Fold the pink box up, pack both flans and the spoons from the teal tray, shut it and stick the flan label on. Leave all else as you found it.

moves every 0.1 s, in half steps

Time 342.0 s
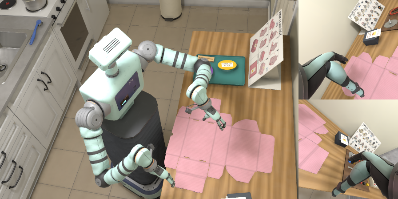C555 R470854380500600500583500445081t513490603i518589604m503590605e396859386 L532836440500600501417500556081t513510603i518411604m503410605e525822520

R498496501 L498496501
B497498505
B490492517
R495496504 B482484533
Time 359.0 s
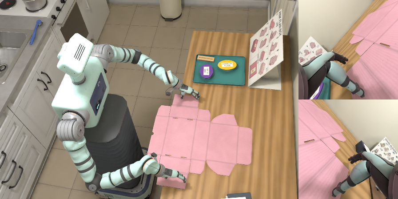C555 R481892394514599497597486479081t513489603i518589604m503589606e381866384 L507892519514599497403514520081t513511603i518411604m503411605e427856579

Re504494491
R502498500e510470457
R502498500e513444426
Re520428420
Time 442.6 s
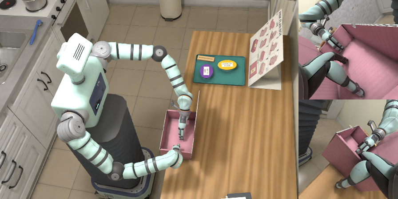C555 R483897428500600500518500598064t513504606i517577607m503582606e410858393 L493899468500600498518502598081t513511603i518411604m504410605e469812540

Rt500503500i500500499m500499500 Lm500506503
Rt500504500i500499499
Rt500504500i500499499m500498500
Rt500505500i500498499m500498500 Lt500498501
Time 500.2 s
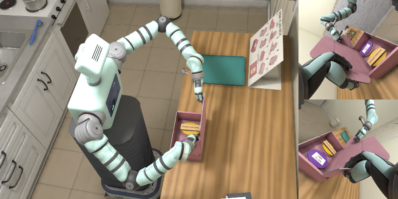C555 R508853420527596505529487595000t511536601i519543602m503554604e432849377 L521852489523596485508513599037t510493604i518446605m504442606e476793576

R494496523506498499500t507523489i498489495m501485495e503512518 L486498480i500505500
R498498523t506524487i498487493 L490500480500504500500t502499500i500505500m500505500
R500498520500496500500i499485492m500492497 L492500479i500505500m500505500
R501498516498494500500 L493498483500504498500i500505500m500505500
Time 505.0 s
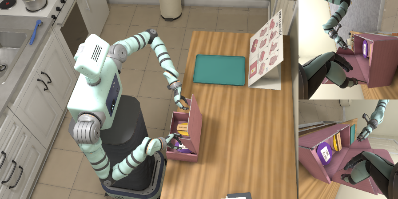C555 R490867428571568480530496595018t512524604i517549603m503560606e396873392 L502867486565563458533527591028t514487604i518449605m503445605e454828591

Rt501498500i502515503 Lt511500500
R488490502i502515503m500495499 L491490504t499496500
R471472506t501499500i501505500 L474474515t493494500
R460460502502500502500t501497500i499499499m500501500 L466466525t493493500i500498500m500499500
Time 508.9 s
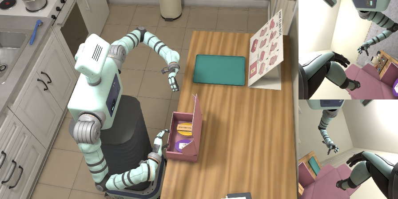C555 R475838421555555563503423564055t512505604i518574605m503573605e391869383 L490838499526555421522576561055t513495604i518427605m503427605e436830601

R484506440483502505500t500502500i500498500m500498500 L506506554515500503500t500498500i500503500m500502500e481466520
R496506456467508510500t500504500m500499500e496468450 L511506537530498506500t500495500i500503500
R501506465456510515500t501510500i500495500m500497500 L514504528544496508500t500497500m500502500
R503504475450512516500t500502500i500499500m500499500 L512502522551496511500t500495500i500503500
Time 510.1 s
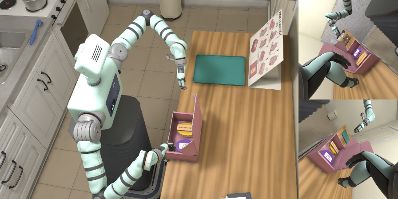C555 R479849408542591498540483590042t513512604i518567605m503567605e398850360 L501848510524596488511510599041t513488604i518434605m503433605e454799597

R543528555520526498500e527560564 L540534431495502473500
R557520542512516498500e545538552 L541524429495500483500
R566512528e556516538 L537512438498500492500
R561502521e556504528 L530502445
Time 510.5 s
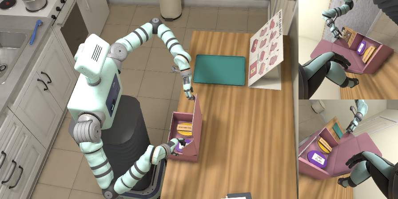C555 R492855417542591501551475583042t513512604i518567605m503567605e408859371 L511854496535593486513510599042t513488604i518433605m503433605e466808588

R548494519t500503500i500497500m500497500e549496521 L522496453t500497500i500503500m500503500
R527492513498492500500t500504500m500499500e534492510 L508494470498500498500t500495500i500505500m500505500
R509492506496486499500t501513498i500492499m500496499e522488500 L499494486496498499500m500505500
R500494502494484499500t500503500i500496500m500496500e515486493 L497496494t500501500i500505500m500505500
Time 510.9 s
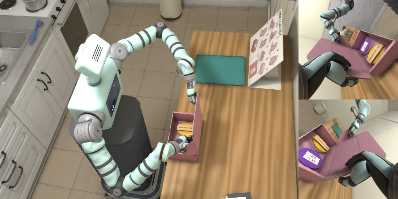C555 R499854420542591502546477586034t513517604i518563605m503565605e416857373 L514854489536592485513511599035t513485605i518437605m503437605e470810583

R500498500494482501500t500503500i500495500m500495500 L495496497496498501500t500502500i500505500m500500499
R500498500494482501500t500496501i500496501m500496501 L496498499496496501500i500505500m500499500
R496498501494484501500i500495500m500495500 L494498501i500505500
R492498500494484501500i500495500m500495500 L490498502498498498500i500505500
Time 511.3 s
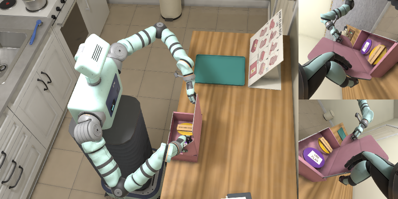C555 R499854420541591503535482592028t513517605i518557606m503559605e418854371 L513854489536592484511513599034t513487605i518443605m503438605e470810583

R490496500494484501500i500494500m500495500 L488498500498498498500t501492499i500504499m500503499
R493496503496488501500i500494500m500495500 L486498492496500501500t502478495i500511496m500508498
R496498509i500494500m500495500 L487498484494502501500t502471491i499515494m500510497
R499498515502498500500i500493500m500495500 L488498482t502474490i499514494m500509497
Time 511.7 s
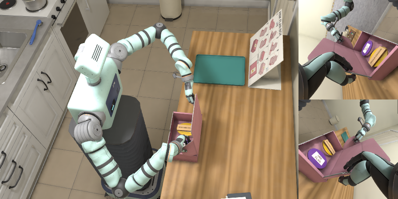C555 R498854421540592504527485595023t513516605i518550606m503553605e419852370 L511854487536591481511516598009t513471602i517454602m503444604e469812584

R499498516500498500500i500494500m500495500 L490498481500504500500t502486494i500507497m500505498
R499498516498496500500i500493500m500495500 L492498481502506500500t502490497i500507498m500506499
R501498514m500494500 L495496483t502489497i500509497
R500498508500498500500m500494500 L496496489t502486495i500511496m500505500
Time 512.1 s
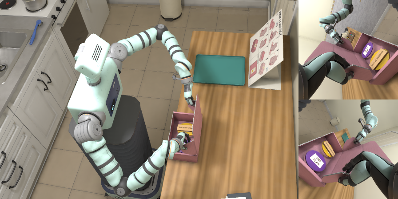C555 R499854425540592504525485596017t513515605i518543606m503547606e421852371 L510854483535592481513515598001t514467601i517457602m503450602e471812581

Rt500507499i500497499m500499499 Lt502482492i500513494m501504499
Rt501517497i499492497m500498498 Lt502480490i499514493m501504499
Rt502528492i498485493m501495496 Lt502476488i498517491m500508497
Rt504535485i498480488m501491494 Li500519491
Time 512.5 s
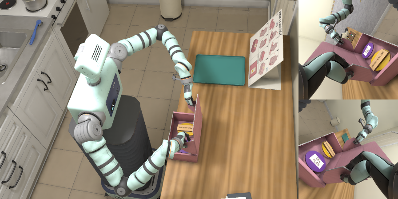C555 R499854425540592504524485596001t513526603i517536603m503543604e422852371 L510854483535592481513515598000t513466601i516457603m504452602e471812581

Rt503525489i498485491m501493496 Li500519490m500507498
Rt502519493i498486493m500495499 Lt504476487
Ri498486492 Li499519489m501507497
hold
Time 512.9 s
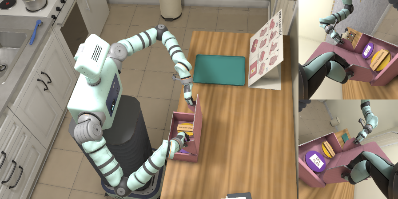C555 R498854425540592504524485596000t513527603i517536603m504540603e422852371 L510854483535592481513515598000t513466602i517458603m504453603e471812581

Rt503520492
hold
R498496502 L499502496
R501496504 L498502492
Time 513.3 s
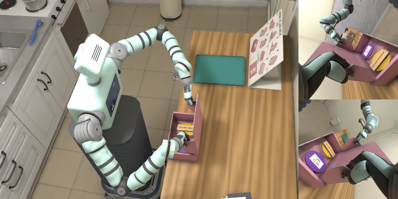C555 R499854425540592504524485596000t513527603i517536603m504540603e422852371 L510854482535592481513516598000t513467602i517458603m504454603e471812581

R502496508 L498500490
R502496508 L500500490
R501496506 L498502492
Rt502522491i498485492m500496498 L499502494
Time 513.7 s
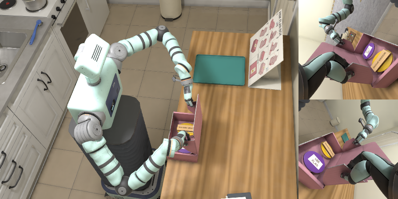C555 R499854426540592504524485596000t514527603i517536603m504539603e423852372 L510854481535592481513515598000t514467602i517458603m504455602e472813579

Rt503525489i497483490m500496497 Lm500504498
Rt503528487i497481488m500494497
hold
R492502502497500494500t503531485i496480486m501492496e491514508 L492506502497502494500
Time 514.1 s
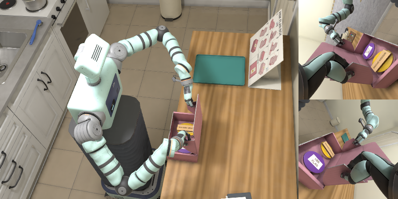C555 R499854426540592504524485596000t514527603i517536603m502538603e423852372 L510854480535592481513516598000t514467602i517458603m504455603e472813579

R480510504493500485500i496480487m502492496 L482514503491504483500i499520488
R473516507492502477500t504532484i496479486m502491496 L474522505485506476500
R473520507489504476500 L475524507483506475500
R474522505490504478500 L477528506483508475500
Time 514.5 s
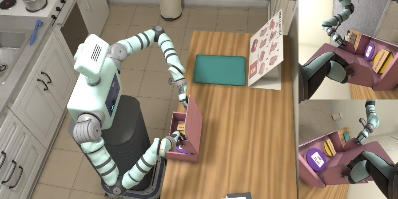C555 R494858428555583497524488596000t514527604i518536603m503537604e415859375 L504857482549581469521524595000t514466602i517458604m504455603e466818584

R478526504490504478500 L481530506483508475500
R482528503492504477500 L482534503485508476500t502476488i499521487
R482530503492502477500 L484534503489506476500
R484532503493502475500e432536538 L484534503493502475500
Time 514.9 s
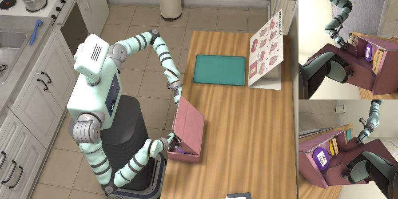C555 R490864428569572490524490597000t514527604i518536603m503537603e402867380 L501863482562567459531528591000t514466602i517457604m504454603e458827589

R484532503495500474500e430530540 L484536503495500474500
R484532503495500474500 L486536503495500474500
R488532502495500474500 L488536500495500474500e450562495
R492534502495500476500 L492538500495500474500e449562491
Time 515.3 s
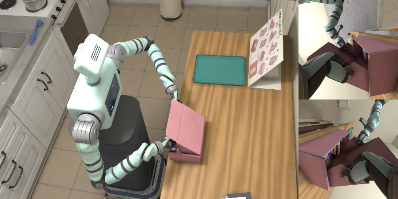C555 R488871429582556488522490597000t514527604i518536603m503536603e387872388 L498870483573552456536525590000t513466602i517457604m504454603e448840589

R494536499495500476500 L496540501495500474500e455552490
R496528499496500480500 L498530500498500480500e468534492
R500512500 L500514500e485516495
L500506500500498498500e495506497
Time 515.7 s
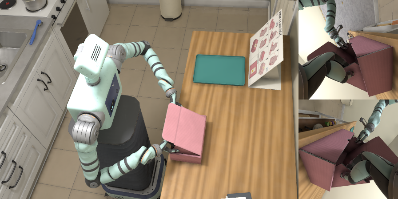C555 R487875429588546486521490597000t514527604i518536603m503536603e379873390 L497874483579543455539522589000t513466602i517457604m504454603e441847588

Lt503477488i498522486e500502498
hold
L502500500
R502492498503500506500 L504494499501500506500
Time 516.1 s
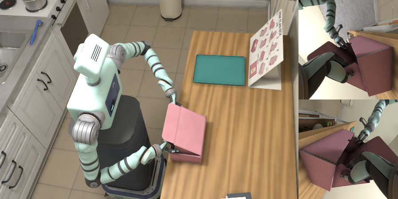C555 R487875429587547486521490597000t514527604i518536603m503536603e379873390 L497875483579542455539523589000t513466602i518457604m504454603e441847588

R507478495505500515500 L508480498503500516500e518486501
R511468494504500522500 L512470500506500521500e527478501
R511466494504500522500 L514468499506500523500e533470502
R509474492503500518500t501518494i498489494m501496498 L512476500503500518500t502488495i499512494m500503499e529472503
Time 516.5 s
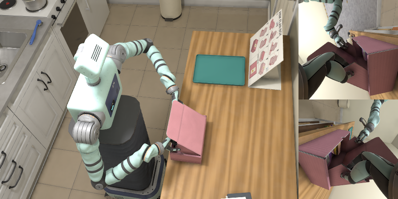C555 R489869428580559488522489597000t514527604i518536603m503537604e387872387 L500869483572555457535525590000t513466602i518457604m504454603e446843588

R502486491502500510500t501500500i499500500m500499500 L507488503502500510500t500501500i500501500m500501500e515482503
R498494492t500499500i500501500m500500499 Li501499500m500499500e505492503
R497496493t501499499i500502500m499501499 L499498504t500502500i502499500m500499500
R497498493m500499499 Lt500500499i501501499m500501499
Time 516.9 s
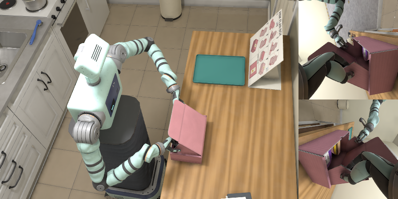C555 R489869426578562489522489597002t514525604i517538604m503540604e389871385 L500868483570557457534526590003t513467602i518453605m503451604e448841588

Rm500499499 Lt500501500i500502499m500501499
R499498494t500494500i500509500m500508500 L500498502t500507501i500493499m500494499
Rt499490501i501522499m500516500 Lt500509502i500490499m500491500
Rt499492501i501524498m500517500 Lt500509502i500489500m500490501
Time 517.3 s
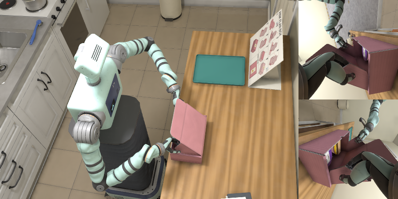C555 R489869426578562488523489597019t514519604i518550604m503551604e389870385 L500869483570557457534525590016t513474603i518446604m503444604e448840589

Rt499497501i500515500m501512500 Li500494501m500496502
Rt499502501i500504502m501505501 Lt500503501i500498501m500500501
Rt499504500i500498502 Lt500502501i500501501
R488490502i500497501m500499501 L487490507
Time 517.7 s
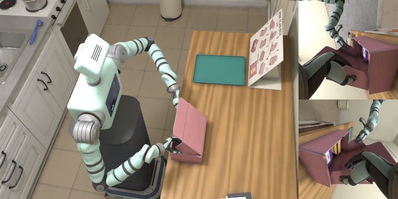C555 R489869426578562488523490597027t513519604i518559605m504559605e389870385 L500868484570557457534525590023t513478604i518443605m503442605e448840589

R470476504t500502500m500499500 L470476516
R460466502i499500500m500501500 L464468525t500501500i500499500
R460466493502500502500i500501500m500501500 L469470528i500499500
R469470477510504508500t500497500i500504500m500504500e488488478 L483474528504500509500t500502500i500498500m500499500
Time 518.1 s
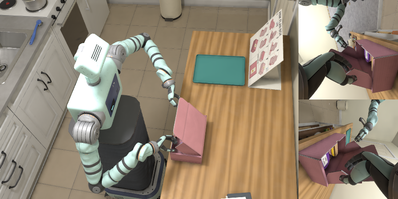C555 R482863425578562489523489597026t513520605i517558605m504559605e385869382 L494863489570557458534525591024t513479604i518442606m503442605e443837594

R480474459520508521500e497480464 L497478527508498523500m500498500
R488478447530508529500t500495500i500504500m500504500e502468449 L505484526511496537500t500503500i500497500m500497500
R491478445537508532500t500496500i500503500m500504500e500462445 L508486523515494546500
R491472455537504525500t500495500i500504500m500504500e497466454 L510486520518494550500t500503500i500497500m500497500
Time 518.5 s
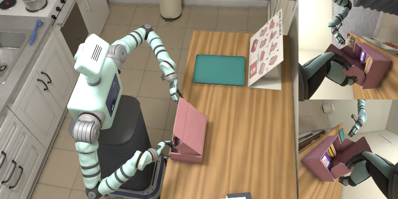C555 R478858414562579502533472590035t512516605i518563605m504564605e385863372 L495860495551580467523524594030t513482604i518439606m503440605e448824597

R489464474536496516500e498474468 L508486521518494550500m500498500
R486450492536488505500e498482480 L506488521518494550500t500503500i500498500m500497500
R485434507536482495500e502490489 L506488519518492552500
R487432517539476489500i500501500m500501500e509502502 L507488517518494550500t500503500i500497500m500498500
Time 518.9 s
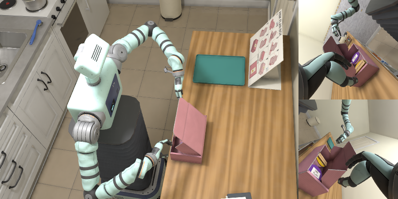C555 R475846414558576530525449582040t512513605i518566605m504566605e384858367 L495859500517597481510518598035t513484604i518437606m503437605e455816595

R492440524540474486500e517514515 L507486515517494546500i500498500
R502454540540476486500t500495500i500505500m500505500e529528533 L504484511513494538500t500502500i500498500m500498500
R510472563539476489500t500492500i500507500m500507500e539540554 L500482508507496525500
R512484561531482490500e534534550 L495474505498500509500t500501500i500499500
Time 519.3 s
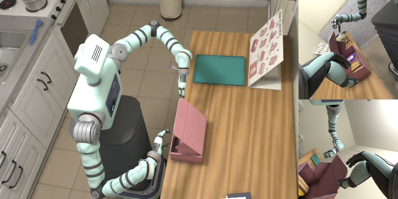C555 R476837425556557560505425566051t512508605i518571605m504571605e390864373 L496856503494599488503512599039t513486604i518435606m503435605e461813591

R504492532513492495500e517516525 L490462500482500493500
L483456495468500484500
L480452490457502480500
L479452486451502477500
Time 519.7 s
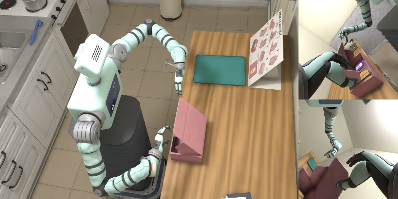C555 R476837428555555563503423564056t512505605i518573605m503573605e392866377 L493846500505593463507536593040t513487604i518435606m503434605e454814596

L482456483450500475500
R500498500 L486464478451500477500t500503500i500497500m500498500
L488474472451500477500
L489484461453500477500t500505500i500495500m500495500
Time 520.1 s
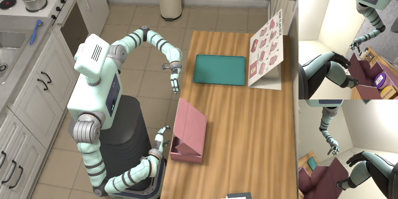C555 R477837428555555563503423564056t512505605i518573605m503573605e392866377 L490838494519572433516565574044t512489605i518432606m503433605e445828598

L484488448455500478500t500506500i500494500m500494500
L485492454464498484500
L492496477482498491500m500497500
hold
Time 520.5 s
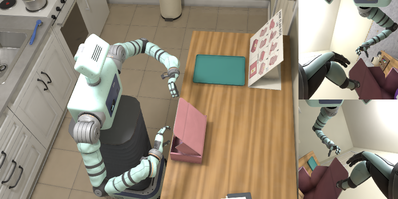C555 R477837428555555563503423564056t512505605i518573605m503573605e392866377 L489837486526554420523577560054t512494605i518427606m503427605e440844590

hold
hold
hold
R527486501504500511500 L524484487502500512500
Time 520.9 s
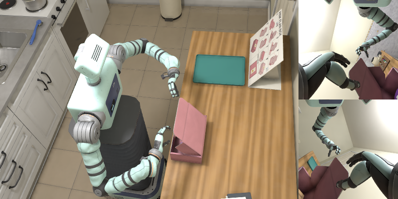C555 R477837428555555563504423564056t512505605i518573605m504573605e392866377 L489837486525555420521577560055t512494605i518427606m503427605e440845590

R551478502506498521500 L546476475506500521500
R550496515503498516500 L540498464505500515500
R534520530499500504500 L519522460
R521524533493500495500 L505524462505502495500e521514472
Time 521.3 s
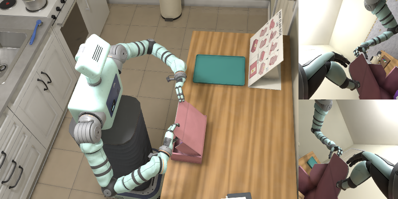C555 R488838432549559564510423563056t512505605i518573605m504573605e403864376 L497838478520559422515577562055t512494605i518427606m503427605e451842585

R510516529488498490500 L499516472510504486500
R499510518482494479500 L493510483509504472500
R492506510477494466500 L488506492507506460500
R487506507478496461500 L485506499504506456500
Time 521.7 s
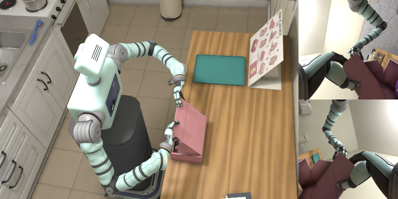C555 R488841436558557557494433574056t513505605i518573605m504573605e405865379 L496841475531558424535567565055t513494605i518427606m503427605e453843582

R487508505482496461500 L486508503500504455500
R484512503488498458500 L484512503496502456500
R484514503491500455500t499501500 L484514503491500455500
R488516502491500455500i501500500e473530548 L486516503489500455500
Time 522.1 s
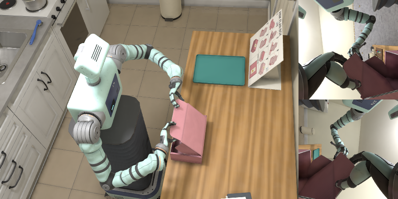C555 R485843436574540553473445579056t515504605i517574605m504573605e399870386 L493843475547540421556555562056t516495605i517426605m503427605e447849582

R490516502489500455500t497501500e477526549 L490518500491500455500t496500500
R493518503489500455500t496501500 L494518501491500455500i501501500
R494518501489500455500t495501500 L494518501491500455500t494500500
R494518501489500455500t494502500 L494518499491500455500i502502499
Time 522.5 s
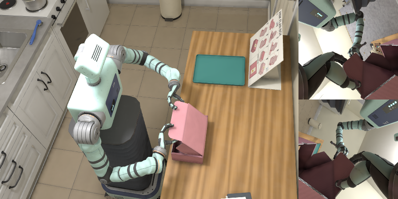C555 R484847436584517551457463582056t516505605i517574605m504573605e393875396 L492847476557517420572538559056t515495605i517426605m503427605e438859578

R496518501489500455500i502499500 L494518499493500452500t494500499
R498518500489498455500t493502499e491504516 L498518500493500452500t494500499
R500516500489500453500e494500503 L500518500491500455500t493499499
R502516500489500453500t493502499e495498497 L500518500491500455500i502500501
